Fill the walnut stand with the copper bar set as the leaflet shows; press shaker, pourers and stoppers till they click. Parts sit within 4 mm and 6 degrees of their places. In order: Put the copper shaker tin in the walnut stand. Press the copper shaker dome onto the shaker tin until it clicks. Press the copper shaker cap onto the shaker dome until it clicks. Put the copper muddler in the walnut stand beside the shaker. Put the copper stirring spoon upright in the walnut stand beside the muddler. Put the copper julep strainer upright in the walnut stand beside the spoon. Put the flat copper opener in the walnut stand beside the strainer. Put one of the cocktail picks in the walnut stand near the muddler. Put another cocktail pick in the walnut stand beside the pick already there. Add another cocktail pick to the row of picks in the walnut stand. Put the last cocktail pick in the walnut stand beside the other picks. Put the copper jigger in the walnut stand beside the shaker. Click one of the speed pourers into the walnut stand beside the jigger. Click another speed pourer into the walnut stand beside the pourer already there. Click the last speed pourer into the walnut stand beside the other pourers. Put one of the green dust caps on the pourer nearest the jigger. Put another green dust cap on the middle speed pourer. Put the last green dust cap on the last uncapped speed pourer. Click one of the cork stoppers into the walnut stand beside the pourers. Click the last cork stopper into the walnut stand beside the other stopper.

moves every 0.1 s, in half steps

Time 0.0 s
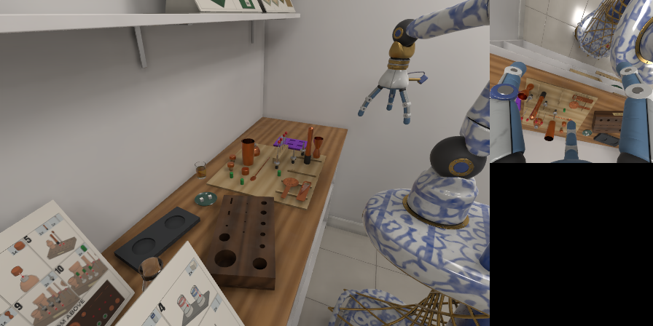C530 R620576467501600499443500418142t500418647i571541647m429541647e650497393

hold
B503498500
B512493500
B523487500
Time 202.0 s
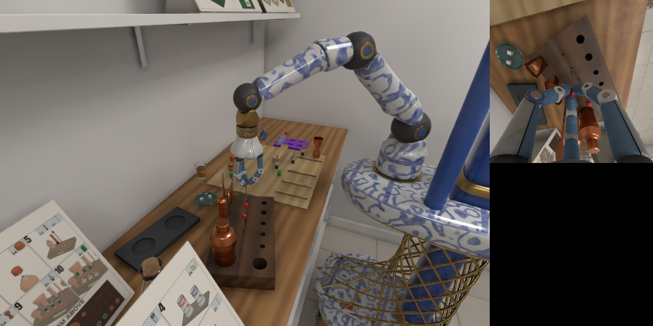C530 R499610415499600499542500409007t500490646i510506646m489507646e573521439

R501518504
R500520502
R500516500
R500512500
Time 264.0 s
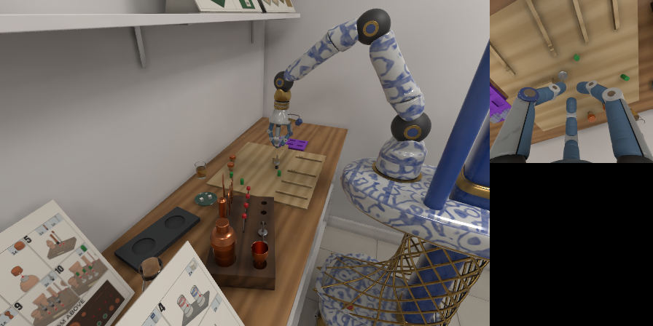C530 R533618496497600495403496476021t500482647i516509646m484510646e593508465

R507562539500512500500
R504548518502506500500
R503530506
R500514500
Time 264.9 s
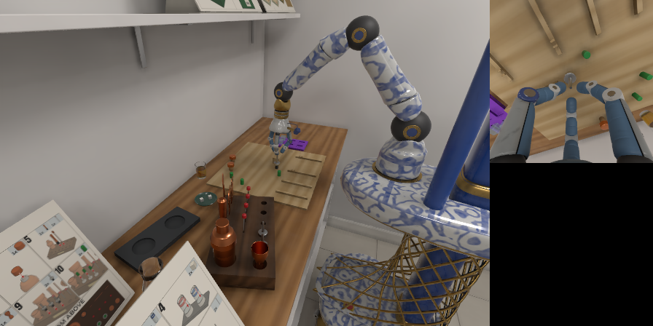C530 R534629501497600496402497482021t500482647i516509646m484510646e588512470

R498518500
R498526500
R498530500
R500532500
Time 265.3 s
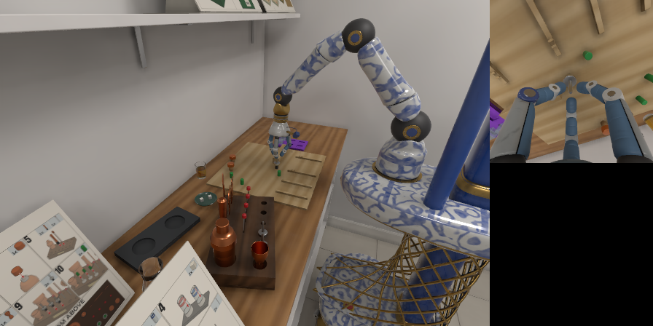C530 R534634501497600496402497482021t500482647i516509646m484510646e585515471

R500532500
R500528500
R500520502
R502510502
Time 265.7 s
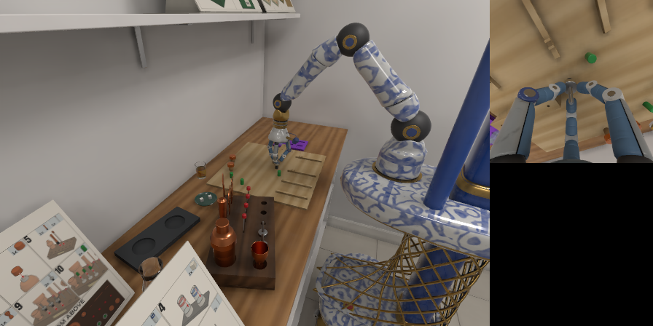C530 R534639501497600496402497482021t500482647i516509646m484510646e582517473

R502504500
hold
hold
Rt500503500i498499500m501499500
Rt500505500i496498500m503498500
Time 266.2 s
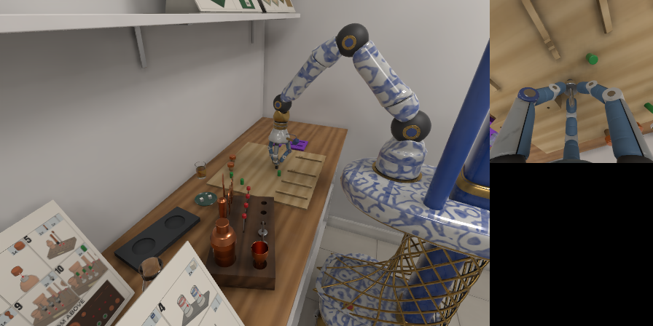C530 R534640501497600496402497482020t500482647i516509647m484509646e582517473

Rt500505500
Rt500505500i496498500m503498501
Rt500505500i496497500m503498500
Rt500505500i496497500m504498500
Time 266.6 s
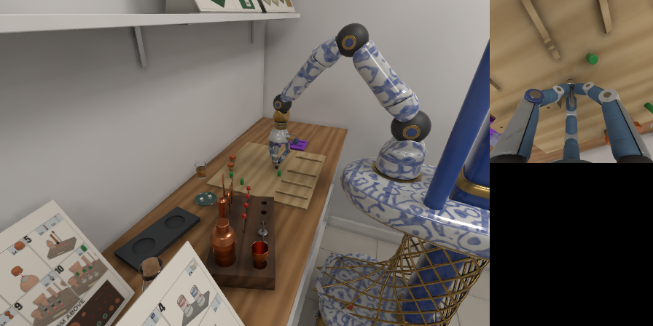C530 R534640501497600496402497482010t500489647i511507647m487507647e582517473

Rt500505500i496497500m505497500
Rt500505500i495497500
Rt500503498i496498498m503498498
Rt500507495i491495494m508495494
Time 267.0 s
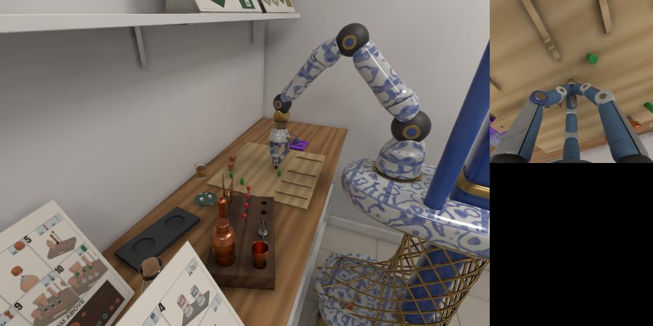C530 R534640501497600496402497482005t500492648i509505648m489506648e582517473

Rt500510493i486492490m513492491
Rt500511494
Rt500510495m513493492
hold
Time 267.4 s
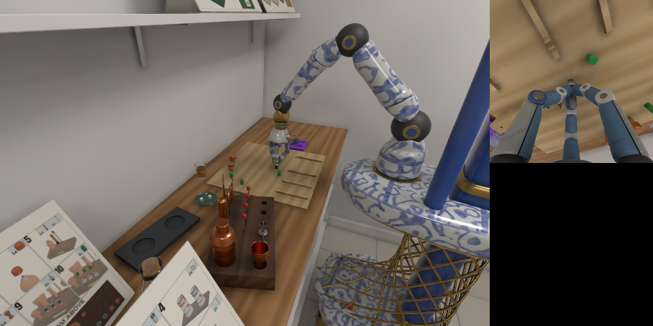C530 R534640501497600496402497482002t500493646i508504646m490506646e582517473

Ri487493492
hold
hold
R500486500
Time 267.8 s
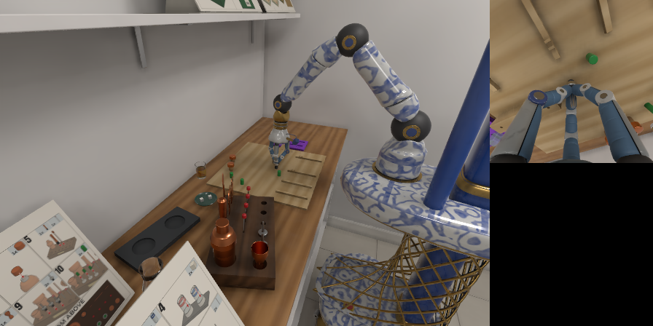C530 R534640501497600496402497482002t500493646i508504646m490506646e582517473

R499468496
R498444484500502500500
R493428467500506502500
R488424443500508502500
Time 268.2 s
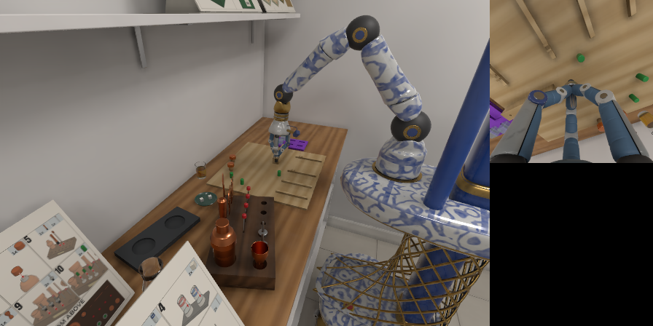C530 R533627496496600496401495485002t500493646i508504646m490506646e587512469

R484432424500510500500e528468442
R480444410500514500500
R479452404500514500500
R481458402500514500500
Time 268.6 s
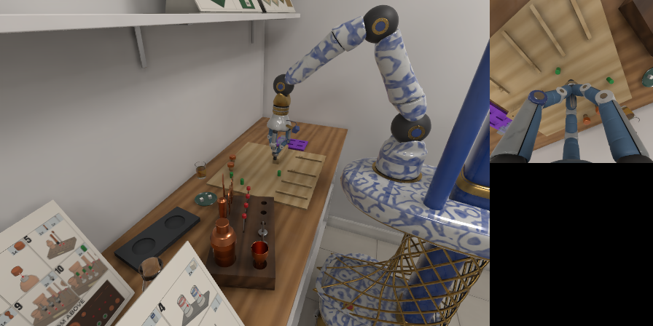C530 R529616478495600498400495494002t500493646i508504646m490506646e594506457

R478464400500516500500
R478472396500516500500
R478476396500516500500
R478480396500514502500
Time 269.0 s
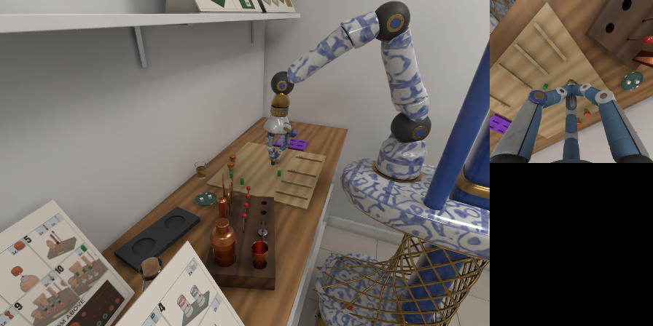C530 R524610456495600499400495506002t500493646i508504646m490506646e596504449

R478484396500514502500
R478488394500516500500
R476492394500516500500
R477498392500516502500
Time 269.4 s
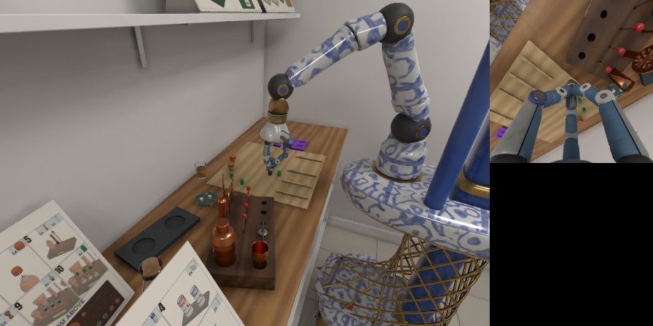C530 R519608434494600501402494517002t500493646i508504646m490506646e595505441

R478504394500516502500
R478512396500516500500
R478520396500514500500t500509495i487494492m514493492
R479534402500514502500
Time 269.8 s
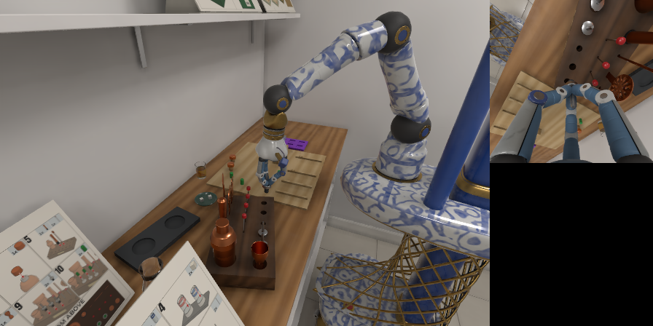C530 R515611412494600503404494528002t500493646i508504646m490506646e589510431

R482546414498512502500e470536445
R486556441498508502500
R491558467500504502500
R496546486500502502500
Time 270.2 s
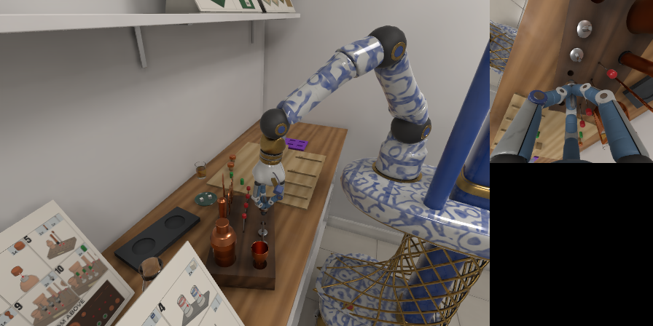C530 R512623401494600504406493533002t500493646i508504646m490506646e583517422

R499528496
R502512500498500500500
R500504502
hold
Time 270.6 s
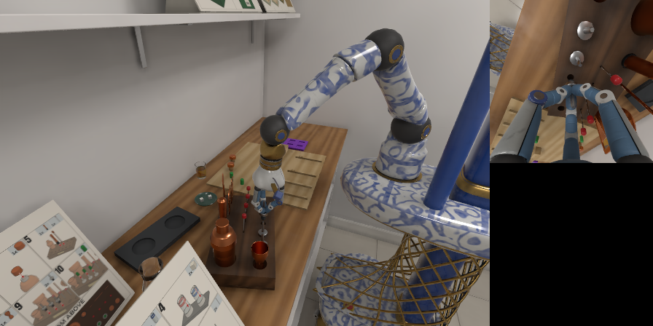C530 R512625401494600503406493534002t500493646i508504646m490506646e582519421

hold
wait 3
R500502500498500500500
R500508500496500501500
R500512500496500501500
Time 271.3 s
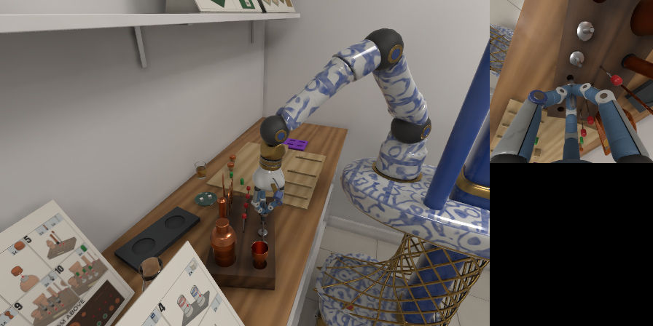C530 R512626401493600502406493534002t500493646i508504646m490506646e582519421

R500514500496500501500i486495491
R500516500
R500516502
R500512500
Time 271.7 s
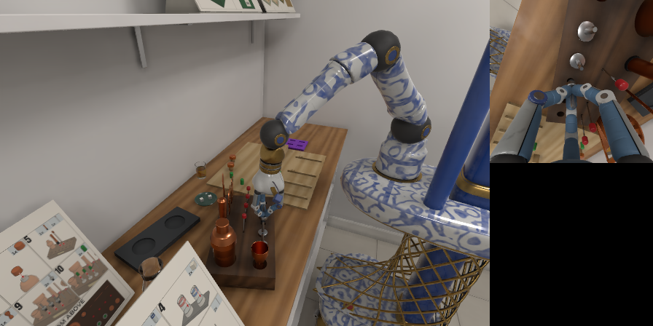C530 R512629401493600500406494534002t500493646i508505646m490506646e580520422

R500510500
hold
hold
hold
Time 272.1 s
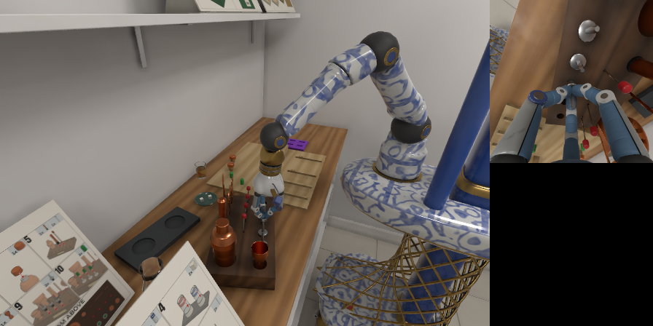C530 R512631401493600500406494534002t500493646i508505646m490506646e580520421

R500508500t499515490i478489484m523488483
R500516500t499525482i468483471m533482470
R498524500t499526481i466481468m535481467
R498526500i466482467
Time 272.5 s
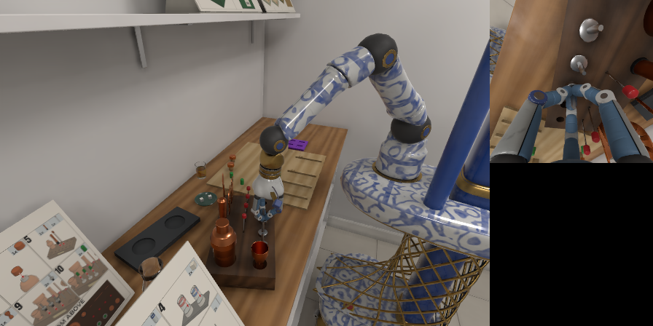C530 R512634401493600500406494534001t500494645i507504645m490506645e578522421

R500524500i466483468m535481467
R498522500t500525481i468487471m533480468
Rm532479470
R495518497m531479471
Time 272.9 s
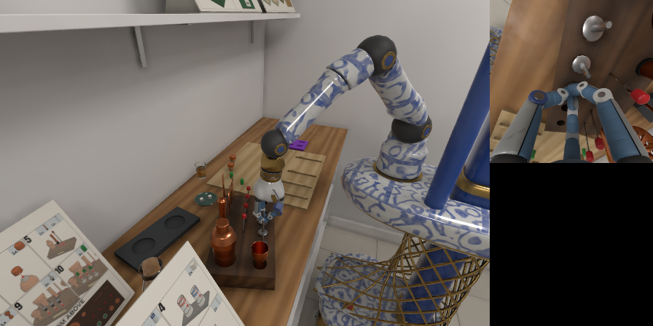C530 R513636401493600500406493534000t500496644i507497643m493507644e578523421

hold
hold
R495510497
R495502497
R495498495
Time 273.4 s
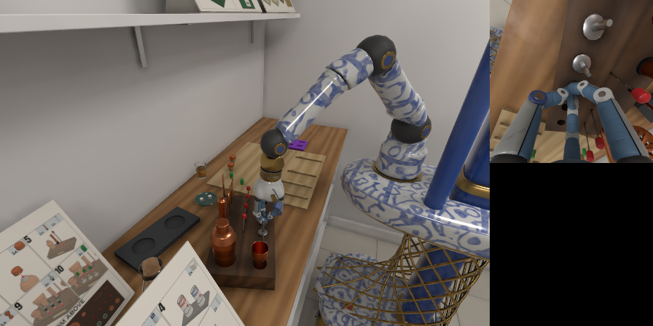C530 R513636402494600500406494534000t500496644i509497644m494503643e578522421

R495494495
Rm530485473
R493494495
Rm530484472
hold
Rt500492502i503508503m495504503
R495498495t500488502i506510503m492506503
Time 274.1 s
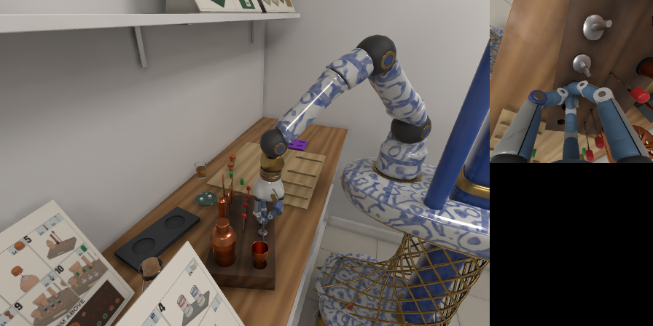C530 R513635401494600501406494534000t500494645i509497644m493503644e578522421

R495500495
R498504498i506508501m495506501
Ri502504500
Rm497503501
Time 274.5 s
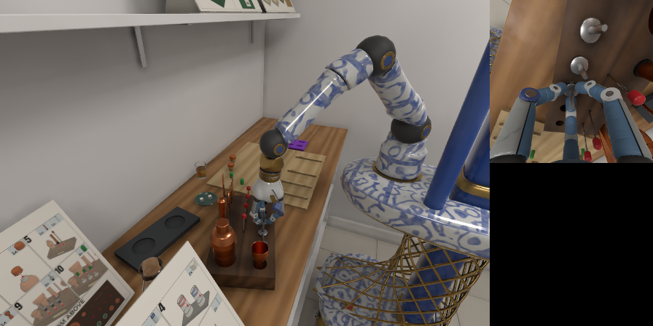C530 R512635401493600500406494534017t500483646i515508646m486508646e578523420

hold
hold
R500486502t500495500i504502500m493505501
R500468502m493505501
R503444504m497502500
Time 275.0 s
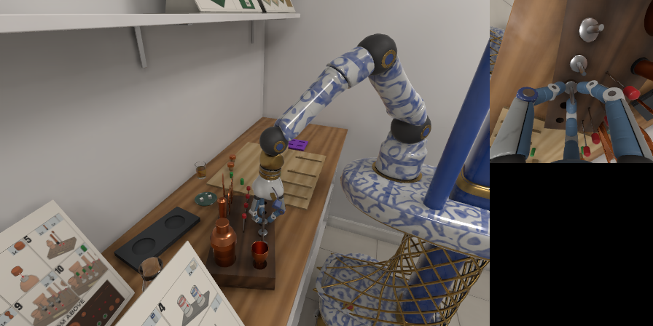C530 R512633401493600500406493534026t500480646i517510646m480512647e579521421

R503426510m500499499
R511426535500498498500
R516436560501494496500m501499500
R521452584501492496500
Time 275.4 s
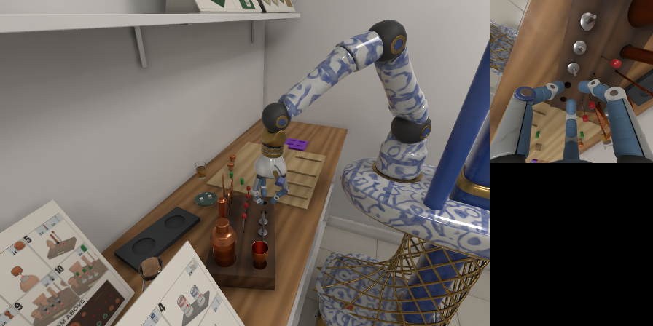C530 R514618408494600500405494532028t500478646i519511646m480511646e586514427

R525466597504492497500
R528476605504492497500
R528482605503492495500
R529490607503490495500
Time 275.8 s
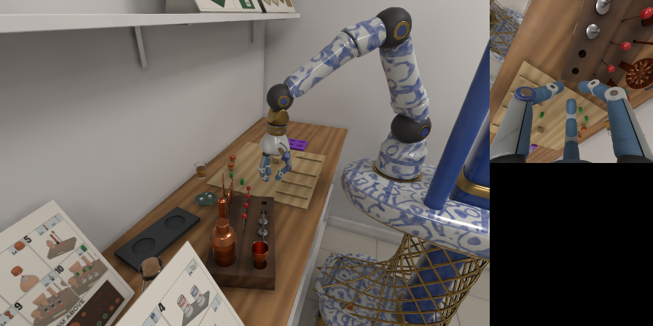C530 R520612429495600501404495526027t500478646i519511646m481511647e592507437

R529496607503490495500
R529500607503490495500
R528506605503492495500
R528512605504492497500
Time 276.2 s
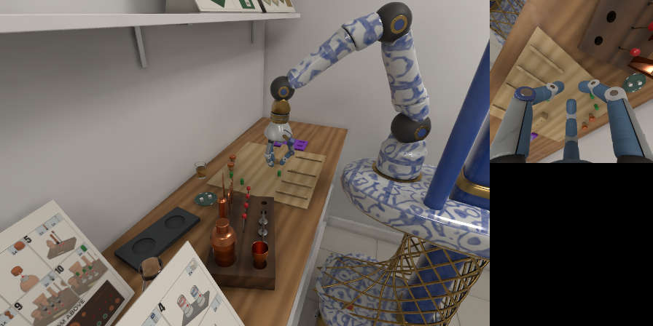C530 R526612451498600502402497519027t500478646i519511646m481511647e595505445

R528518605504492497500
R528524605504490497500
R526532601504490497500
R525548594504492497500
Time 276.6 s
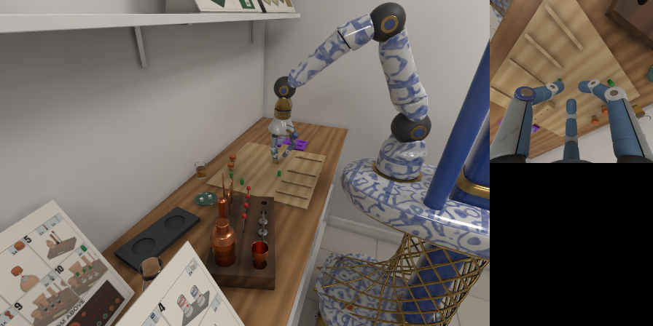C530 R532617473499600504401499512027t500478646i519511646m481511647e595505452

R521560580504494497500
R514564557
R508562531502498500500
R504548514
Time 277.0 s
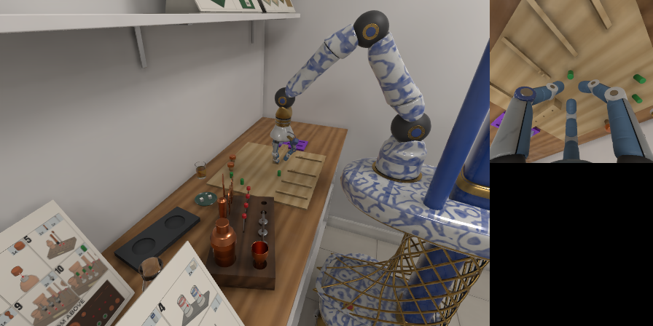C530 R535629485500600505400500509027t500478646i519511646m481511647e587510458

R501530504e480512499
R500514500
hold
hold
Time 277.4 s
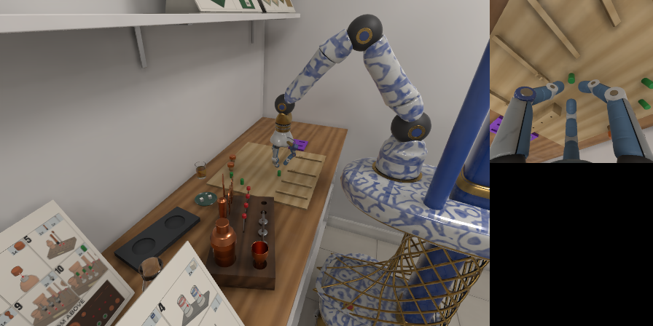C530 R535634486500600505400500509027t500478646i519511646m481511647e585512458

hold
hold
R500508502
R500516502
R500526502
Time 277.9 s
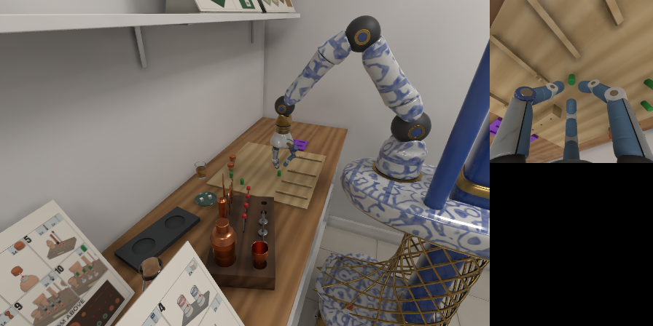C530 R535637486500600505400500509027t500478646i519511646m481511647e584512459

R500530500
R500532500
R500532500
R500528502
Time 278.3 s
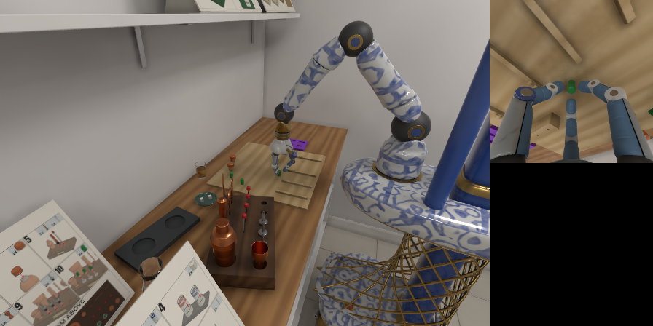C530 R535644486500600505400500509027t500478646i519511646m481511647e580516460

R500520502
R500510500
hold
R500500500
hold
Rt500502500i498499500m503498500
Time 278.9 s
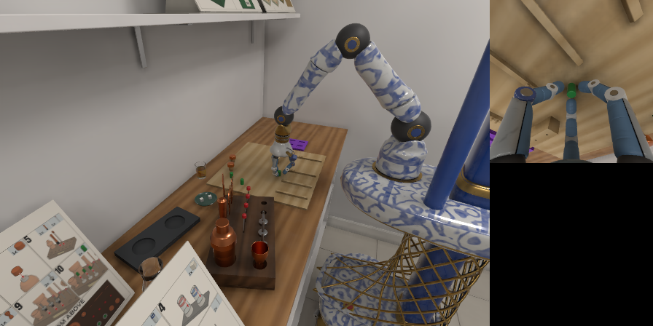C530 R535646486500600505400500509027t500478646i519511646m481511647e578517461

Rt500505500i496498500m505497500
hold
Rt500505500i496498500m505497499
Rt500505500i496498500m505497499
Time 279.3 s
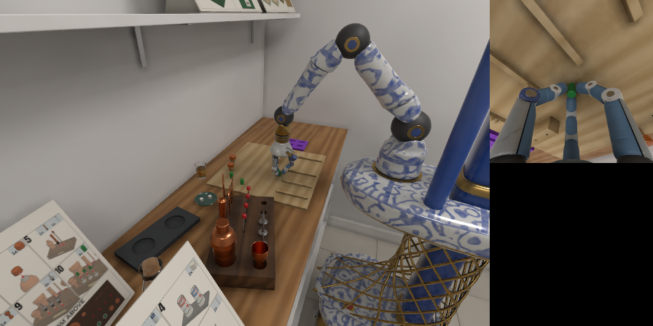C530 R535646486500600505400500509016t500484646i514508646m486508647e578517461

Ri496498500m505497500
Rt500505500i496498500
Rt500501499i498499499m502499499
Rt500504497i494496496m506497496
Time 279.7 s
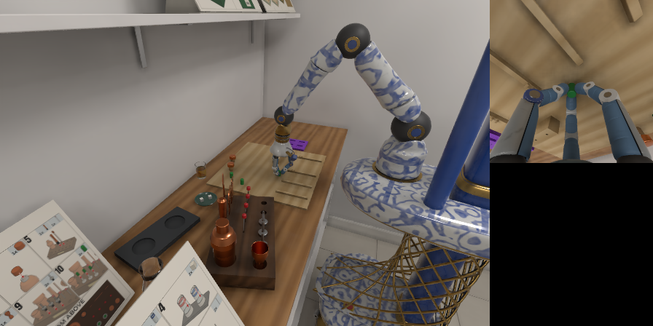C530 R535645486500600505400500509012t500486647i513508647m488507647e578517461

Rt500507496i490494494m510494494
Rt500508496i490494494m510494494
hold
hold
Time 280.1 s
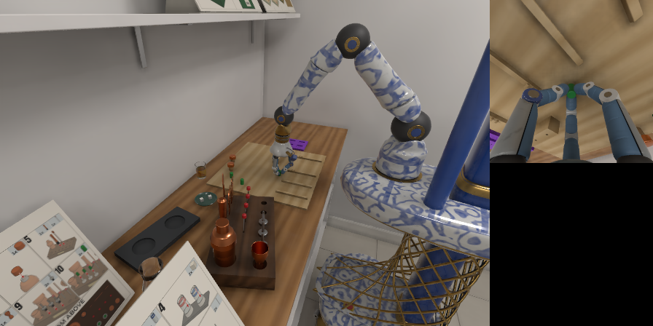C530 R535646486500600505400500509010t500487646i512507646m489506646e578517461

R500484498
R499466494500498500500
R497440480500492500500
R493422461500486500500
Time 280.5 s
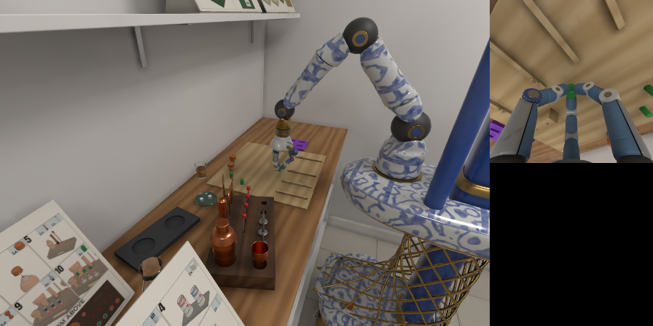C530 R534637483500600505400499505010t500487646i512507646m489506646e582513459

R485418437500478500500
R481426420500472498500
R477436408500468498500
R477444402500468498500
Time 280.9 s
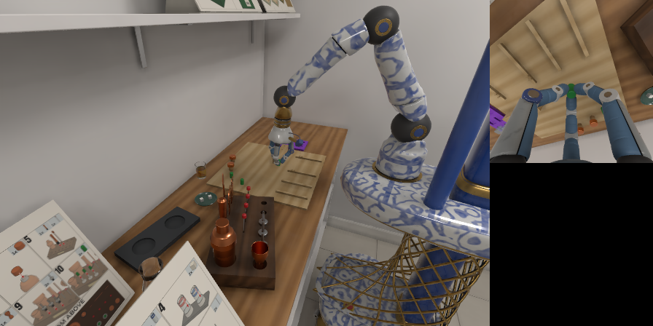C530 R531623469499600505401500487010t500487646i512507646m489506646e592507452

R478452398500466500500
R478456396500464500500
R476460394500462500500
R476466394498462498500
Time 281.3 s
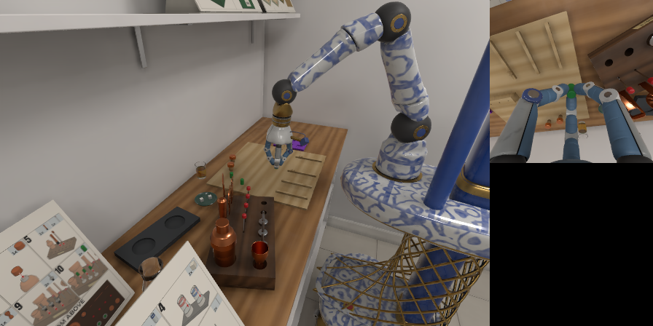C530 R525613445497600506409500459010t500487646i512507646m489506646e595505445

R475470392498464498500
R475472390498464500500
R475476390500462500500
R473480393500460500500
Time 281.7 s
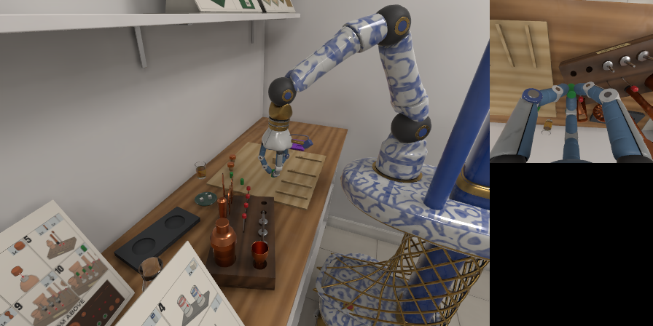C530 R520607422497600505423501436010t500487646i512507646m489506646e593506440

R473486391498462500500
R475490388498462500500e472526459
R475498388498460500500
R475506388500462502500m508493494
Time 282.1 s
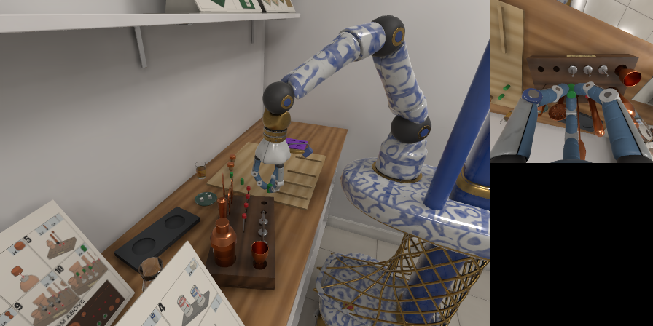C530 R515606398496600503445501417010t500487646i512507646m489506646e586512431

R474518395500464502500
R476532400498466502500
R482550428498474500500
R490558455498482500500
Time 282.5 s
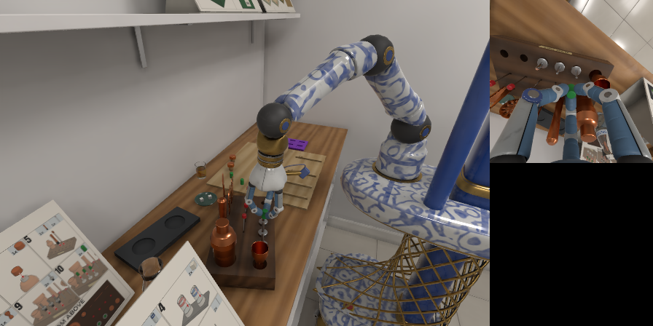C530 R510614380496600503464501407010t500487646i511507646m489505645e577522422

R493548481
R499532494498498502500
R500516500
Ri492494495m509495495
